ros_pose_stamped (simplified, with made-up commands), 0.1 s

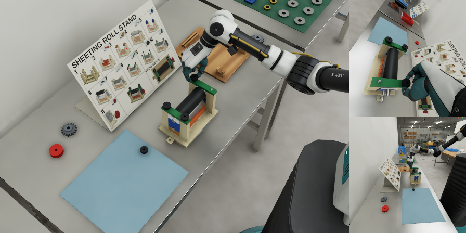R 521 -403 148, -1 -1 -100, 70 72 -1, 10, tips 15 30 124, 16 65 125, 7 44 71, -10 40 63, -21 39 57. Base. Camera 299 501 1233, 18 -54 -82, -95 -31 0
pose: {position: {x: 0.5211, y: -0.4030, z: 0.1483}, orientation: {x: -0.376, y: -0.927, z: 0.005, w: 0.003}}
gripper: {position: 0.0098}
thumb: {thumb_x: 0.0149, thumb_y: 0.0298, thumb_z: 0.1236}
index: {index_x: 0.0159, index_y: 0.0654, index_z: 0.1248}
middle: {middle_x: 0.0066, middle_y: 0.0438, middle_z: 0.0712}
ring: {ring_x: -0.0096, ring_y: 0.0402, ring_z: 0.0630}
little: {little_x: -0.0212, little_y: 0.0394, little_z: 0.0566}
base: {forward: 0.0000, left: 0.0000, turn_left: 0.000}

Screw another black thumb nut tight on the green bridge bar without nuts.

pose: {position: {x: 0.5196, y: -0.4028, z: 0.1494}, orientation: {x: -0.570, y: -0.822, z: 0.000, w: 0.001}}
gripper: {position: 0.0000}
thumb: {thumb_x: 0.0168, thumb_y: 0.0458, thumb_z: 0.1186}
index: {index_x: 0.0178, index_y: 0.0500, index_z: 0.1203}
middle: {middle_x: 0.0066, middle_y: 0.0437, middle_z: 0.0690}
ring: {ring_x: -0.0096, ring_y: 0.0403, ring_z: 0.0607}
little: {little_x: -0.0202, little_y: 0.0394, little_z: 0.0550}
base: {forward: 0.0001, left: 0.0001, turn_left: 0.000}
